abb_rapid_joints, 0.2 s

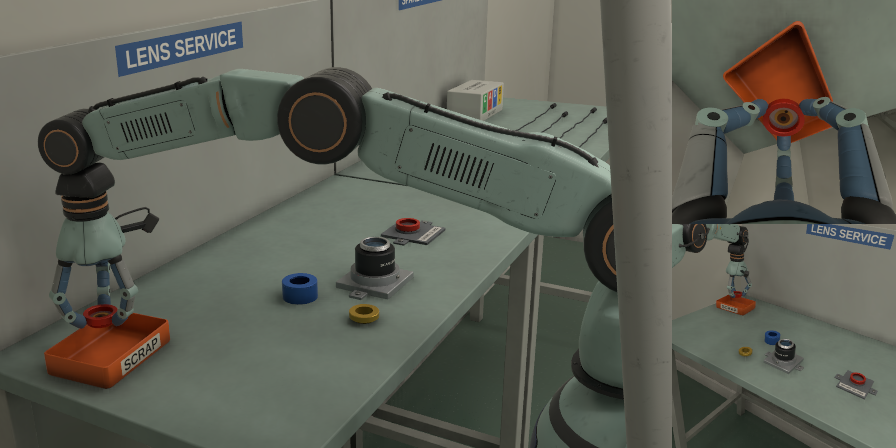R joints -15 58 38 -3 76 -111, 651 175 72, 0 -1 -100, -59 81 -1, 41, tips 0 -29 146, 25 14 146, -25 14 146. Torso joints 261. Base. Camera -167 901 590, 47 -81 -35, -87 -50 -2
MoveAbsJ [-14.9,57.7,38.2,-2.6,75.7,-110.9], vmax, fine, tool0;
g_MoveTo 41.5;
Set_thumb [0.0,-28.9,145.9];
Set_index [24.6,14.0,146.2];
Set_middle [-25.1,14.4,146.0];
Set_torso [260.6];
Set_base [0.0,0.0,0.0];

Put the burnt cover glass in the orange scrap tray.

MoveAbsJ [-15.3,59.8,34.9,-2.5,76.5,-110.6], vmax, fine, tool0;
g_MoveTo 26.8;
Set_thumb [0.0,-18.8,142.5];
Set_index [11.8,7.3,141.6];
Set_middle [-11.8,6.5,140.6];
Set_base [-0.1,0.0,0.0];
